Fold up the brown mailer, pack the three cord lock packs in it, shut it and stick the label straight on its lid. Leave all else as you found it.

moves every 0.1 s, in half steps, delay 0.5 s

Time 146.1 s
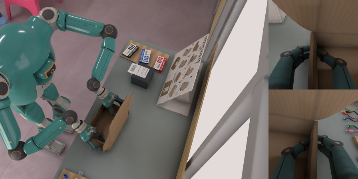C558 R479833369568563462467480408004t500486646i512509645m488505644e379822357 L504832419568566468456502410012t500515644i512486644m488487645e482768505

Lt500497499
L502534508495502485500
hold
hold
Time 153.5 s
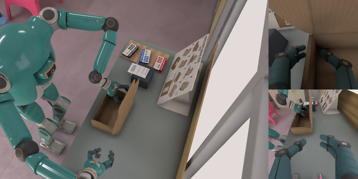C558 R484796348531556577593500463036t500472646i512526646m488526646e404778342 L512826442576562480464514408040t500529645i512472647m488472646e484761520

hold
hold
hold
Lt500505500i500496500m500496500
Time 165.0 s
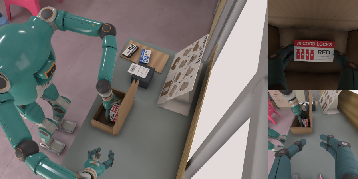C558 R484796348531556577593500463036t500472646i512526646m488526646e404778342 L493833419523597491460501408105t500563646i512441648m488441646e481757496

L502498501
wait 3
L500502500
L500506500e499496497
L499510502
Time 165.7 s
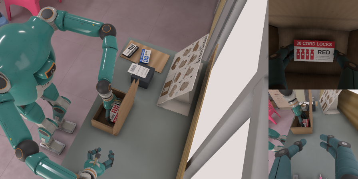C558 R484796348531556577593500463036t500472646i512526646m488526646e404778342 L493833419523597491460501408105t500563646i512441648m488441646e481757496

L498508499
L498508499
L500510500
L500500500
Lm500510501
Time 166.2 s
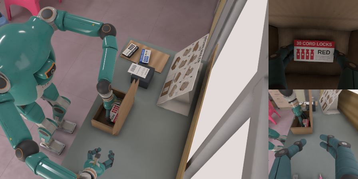C558 R484796348531556577593500463036t500472646i512526646m488526646e404778342 L493834419523597491460501408105t500563646i512441648m488441646e481756496

Lm500511501
hold
hold
hold
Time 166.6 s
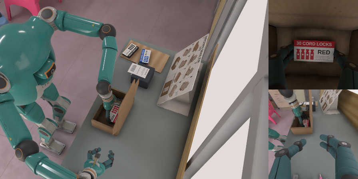C558 R484796348531556577593500463036t500472646i512526646m488526646e404778342 L493835419523597491460501408105t500563646i512441648m488441646e481757496

Lt500493501i500503500m500507501
Lt500498500i500501500m500502500
Lt500501500i500499500m500499500
Lt500502500i500497500m500498500
Lt500503500i500496500m500497500
Lt500505500i500495500m500493500
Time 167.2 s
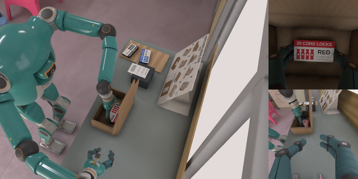C558 R484796348531556577593500463036t500472646i512526646m488526646e404778342 L493835419523597491460501408105t500563646i512441648m488441646e481757496

Lt500506500i500493500m500490500
Lt500503500m500493501
hold
hold
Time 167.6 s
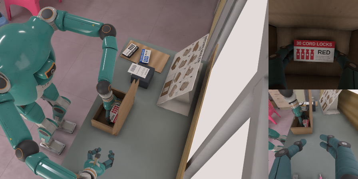C558 R484796348531556577593500463036t500472646i512526646m488526646e404778342 L493835419523597491460501408110t500566646i512438647m488439646e481757496

L500496500i500500499
L500486500
L501462503
L501422503
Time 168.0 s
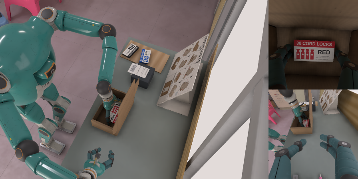C558 R484796348531556577593500463036t500472646i512526646m488526646e404778342 L493835419523597491460501408124t500571646i512431647m488429646e481757496

L504394509
L508394526
L518414549502498501500
L531452582502496501500
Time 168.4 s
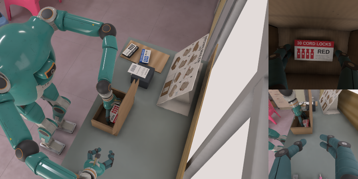C558 R484796348531556577593500463036t500472646i512526646m488526646e404778342 L493831420523597491460501408124t500571646i512431647m488430647e481755497

L542482612500494500500
L549494624500494500500
L551494625e489486616
L549496624501496503500
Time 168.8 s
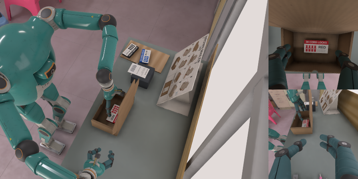C558 R484796348531556577593500463036t500472646i512526646m488526646e404778342 L495810425523597491461501408124t500571646i512431646m488430647e481743504

L549496624502494501500
L549496624502494501500
L550496623500494500500
L554500623500492500500
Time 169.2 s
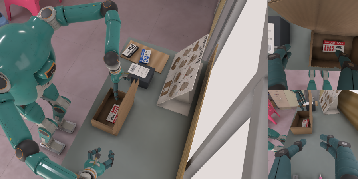C558 R484796348531556577593500463036t500472646i512526646m488526646e404778342 L505807451524597491464501407124t500571646i512431646m488430647e481740529

L557504622502492501500
L561508620500490500500e466498556
L562510618500490500500
L562510618501490498500
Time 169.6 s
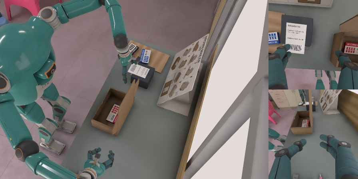C558 R484796348531556577593500463036t500472646i512526646m488526646e404778342 L516806478524597492468500405124t500571646i512431646m488430647e474740551

L556516608501490498500
L543534582500492500500
L528554555
L514572529503498499500
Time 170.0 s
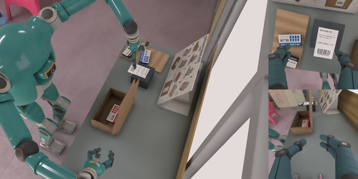C558 R484796348531556577593500463036t500472646i512526646m488526646e404778342 L528807505524597494474500403124t500571646i512431646m488430647e467740564

L506578510
L501562503
L501540503e505510496
L500518500e502500497
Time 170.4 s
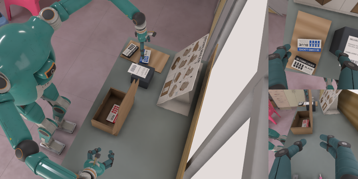C558 R484796348531556577593500463036t500472646i512526646m488526646e404778342 L538814523524597495480500402124t500571646i512431646m488430647e464744569

hold
hold
L500500500
hold
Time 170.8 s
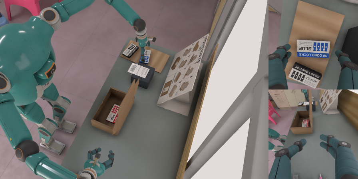C558 R484796348531556577593500463036t500472646i512526646m488526646e404778342 L539828525524597496480501402124t500571646i512431646m488430647e466748567

L500504500
L501508498
L501512498
L501512498
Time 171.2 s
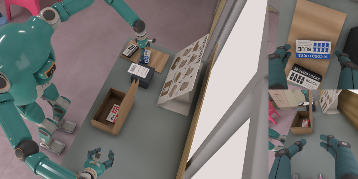C558 R484796348531556577593500463036t500472646i512526646m488526646e404778342 L539828525524597496480501402124t500571646i512431646m488430647e466748567

L500512500
L500512500
L500512500
L500512500
L500512500
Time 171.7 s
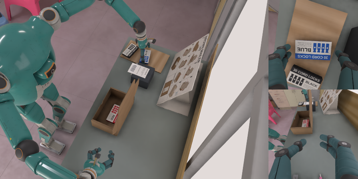C558 R484796348531556577593500463036t500472646i512526646m488526646e404778342 L539830525524597496480501402124t500571646i512431646m488430647e467749567

L500510500
L499510502
L500500500m500501500
hold
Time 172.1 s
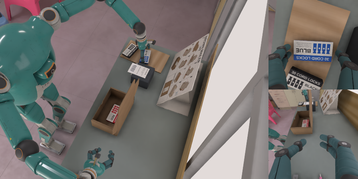C558 R484796348531556577593500463036t500472646i512526646m488526646e404778342 L539833525524597496480501402124t500571646i512431646m488430647e467750566

hold
hold
hold
Lm500501500
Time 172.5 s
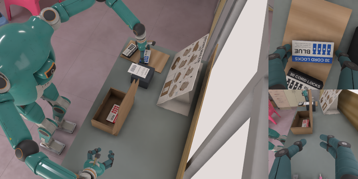C558 R484796348531556577593499463036t500472646i512526646m488526646e404778342 L539834524525597497480502402124t500571646i512431646m488429646e468751566

L501500503t500495500i500506500m500505500
hold
L500500500i500505500m500506500
Lt500497500i500505500m500506500
Li500505500m500506500
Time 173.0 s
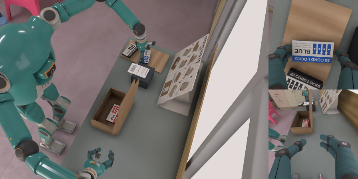C558 R484796348531556577593500463036t500472646i512526646m488526646e404778342 L539834525524597497480501402124t500571646i512431646m488430646e468751566

Lt500497500i500505500m500506501
Lt500502500i500501500m500507501
hold
hold
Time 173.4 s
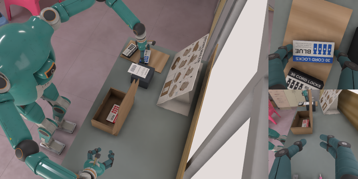C558 R484796348531556577593500463036t500472646i512526646m488526646e404778342 L539834525524597497480502402113t500566646i512438646m488435646e467751566

Lm500506500
hold
Lm500506500
Lt500495501i500503501m500503501
Lt500490501i500506501m500505501
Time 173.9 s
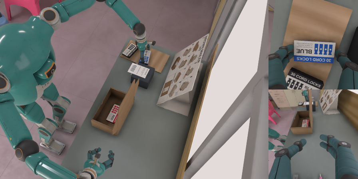C558 R484796348531556577593500463036t500472646i512526646m488526646e404778342 L539834525524597497480502402111t500567645i512440646m488439646e468751566

Lt500486502i500509501m500509502
Li500509501m500511502
Lt500488502i500510501m500512502
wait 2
L500492500
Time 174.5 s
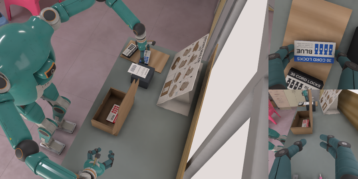C558 R484796348531556577593500463036t500472646i512526646m488526646e404778342 L539834525524597497480502402107t500565646i512441647m488441646e468751566

L500478500
L502444501
L498416499
L493398492
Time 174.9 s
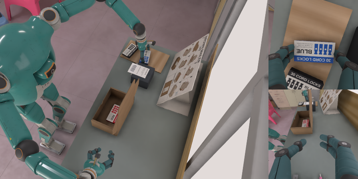C558 R484796348531556577593500463036t500472646i512526646m488526646e404778342 L539834525524597497480502402105t500564646i512442647m488442646e468751566

L487400479500502500500
L470430444500506500500
L455464410499508502500
L447484391499510502500e519486471
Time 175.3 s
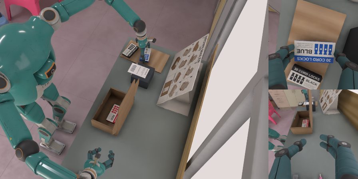C558 R484796348531556577593500463036t500472646i512526646m488526646e404778342 L539823525525597496480501402105t500564646i512442647m488442647e466747568

L443488387500510500500
L442490384500510500500
L444492385500508500500
L447494382500508500500
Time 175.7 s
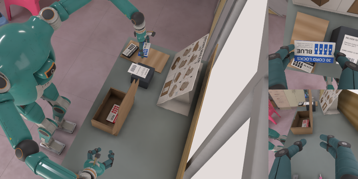C558 R484796348531556577593500463036t500472646i512526646m488526646e404778342 L532807513524597495477501403105t500564646i512442647m488442647e465742567

L448496381499508502500e536498424
L451502380499506502500e535496410
L453504381500504500500e531498405
L453504381500504500500e526502402
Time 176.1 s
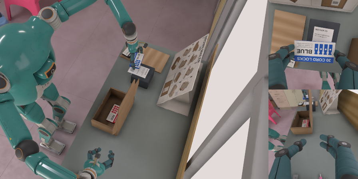C558 R484796348531556577593500463036t500472646i512526646m488526646e404778342 L520805488524597494470501405105t500564646i512442647m488442647e471740557

L453504381497506501500e520504396
L454502379498506499500
L454502382500504500500
L456508387500504500500
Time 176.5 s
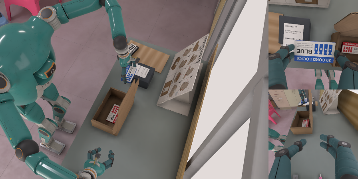C558 R484796348531556577593500463036t500472646i512526646m488526646e404778342 L509805462524597493466501406105t500564646i512442647m488442647e479740538

L461522399498504499500
L474546432498504499500
L488570465
L495582488
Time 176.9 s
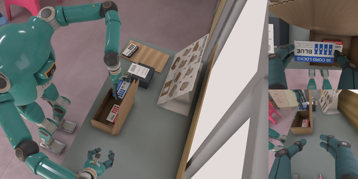C558 R484796348531556577593500463036t500472646i512526646m488526646e404778342 L499806436523597492462501407105t500564646i512442647m488443647e482741515

L499578495
L499560497
L499540497
L500524500
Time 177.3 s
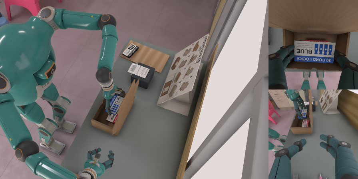C558 R484796348531556577593500463036t500472646i512526646m488526646e404778342 L493815420523597491460501408105t500564646i512442647m488443647e481747499

L500514500
L500506500
hold
hold
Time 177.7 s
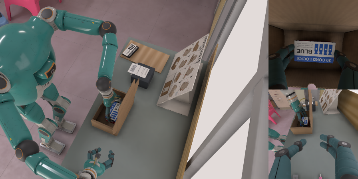C558 R484796348531556577593500463036t500472646i512526646m488526646e404778342 L493829419523597491460501408105t500564646i512442647m488443647e481755497

hold
L500504500
L500508500
L500510500
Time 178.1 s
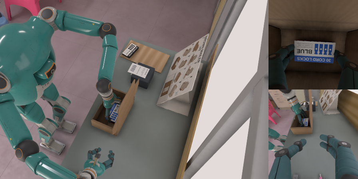C558 R484796348531556577593500463036t500472646i512526646m488526646e404778342 L493831419523597491460501408105t500564646i512442647m488443647e481756497

L500508500
L500500500
hold
hold
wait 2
